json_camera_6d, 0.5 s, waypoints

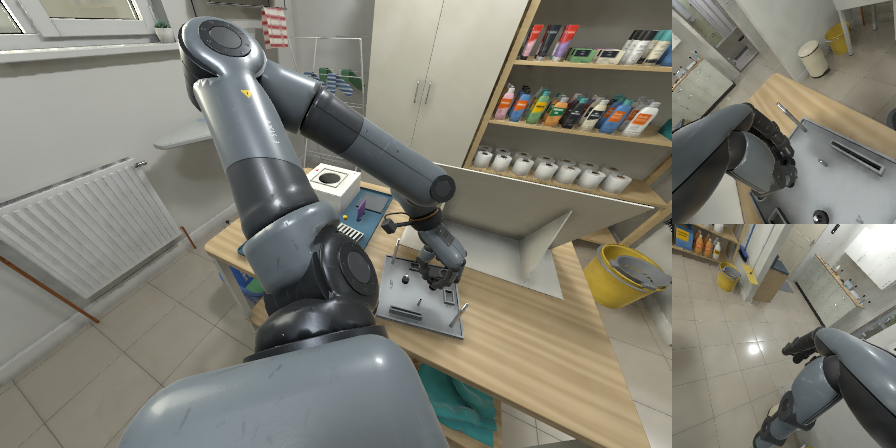R 416 386 -216, 1 75 67, 97 -16 17, 96, tips 17 -13 122, 29 106 123, 6 107 125, -18 107 121. L 220 124 512, 0 74 67, -77 -43 47, 9, tips 17 -34 123, 25 -59 124, 6 -59 125, -13 -42 57. Base. Head 77 42. Camera 517, 0 -75 -66
{"right": {"position": [0.416, 0.386, -0.216], "rotation": [-0.231, -0.647, 0.727, 0.973, -0.161, 0.166], "gripper": 0.096, "thumb": [0.017, -0.013, 0.122], "index": [0.029, 0.106, 0.123], "middle": [0.006, 0.107, 0.125], "ring": [-0.018, 0.107, 0.121]}, "left": {"position": [0.220, 0.124, 0.512], "rotation": [-0.637, 0.513, -0.576, -0.771, -0.427, 0.473], "gripper": 0.009, "thumb": [0.017, -0.034, 0.123], "index": [0.025, -0.059, 0.124], "middle": [0.006, -0.059, 0.125], "ring": [-0.013, -0.042, 0.057]}, "base": [0.000, 0.000, 0.000], "head": [1.348, 0.725]}

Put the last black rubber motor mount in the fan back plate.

{"right": {"position": [0.420, 0.383, -0.212], "rotation": [-0.243, -0.645, 0.725, 0.970, -0.168, 0.176], "gripper": 0.096, "thumb": [0.017, -0.013, 0.122], "index": [0.029, 0.106, 0.124], "middle": [0.006, 0.107, 0.125], "ring": [-0.018, 0.107, 0.121]}, "left": {"position": [0.230, 0.129, 0.507], "rotation": [-0.658, 0.501, -0.563, -0.753, -0.441, 0.488], "gripper": 0.000, "thumb": [0.018, -0.044, 0.120], "index": [0.024, -0.054, 0.123], "middle": [0.006, -0.053, 0.122], "ring": [-0.013, -0.041, 0.058]}, "base": [0.000, 0.000, 0.035], "head": [1.348, 0.725]}
